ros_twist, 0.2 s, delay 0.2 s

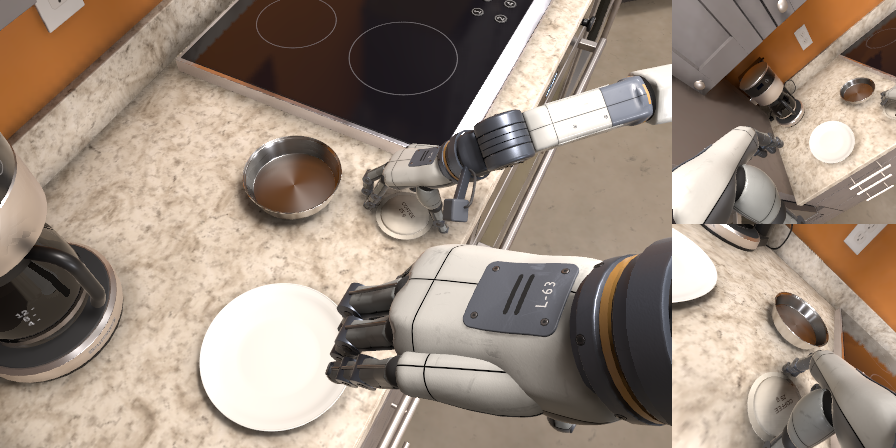R 547 -142 13, 3 0 -100, 100 5 3, 96, tips 15 -13 123, 23 103 125, 6 106 125, -10 41 66, -21 39 60. L 367 202 410, 0 0 -100, -100 0 0, 96, tips 15 12 123, 21 -106 124, 4 -106 125, -13 -107 122, -28 -104 102. Camera 354 342 748, 31 -47 -83, -87 -49 -4

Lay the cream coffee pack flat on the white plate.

right_twist: {linear: {x: 0.000, y: 0.000, z: 0.000}, angular: {x: 0.00, y: 0.00, z: 0.00}}
right_gripper: {position: 0.078}
right_thumb: {thumb_x: 0.000, thumb_y: 0.040, thumb_z: 0.003}
right_index: {index_x: 0.000, index_y: -0.033, index_z: 0.003}
right_middle: {middle_x: 0.000, middle_y: -0.031, middle_z: 0.000}
right_ring: {ring_x: 0.000, ring_y: 0.000, ring_z: 0.000}
right_little: {little_x: 0.000, little_y: 0.000, little_z: 0.000}
left_twist: {linear: {x: 0.000, y: 0.000, z: 0.000}, angular: {x: 0.00, y: 0.00, z: 0.00}}
left_gripper: {position: 0.096}
left_thumb: {thumb_x: 0.000, thumb_y: 0.000, thumb_z: 0.000}
left_index: {index_x: 0.000, index_y: 0.000, index_z: 0.000}
left_middle: {middle_x: 0.000, middle_y: 0.000, middle_z: 0.000}
left_ring: {ring_x: 0.000, ring_y: 0.000, ring_z: 0.000}
left_little: {little_x: 0.000, little_y: 0.000, little_z: 0.000}
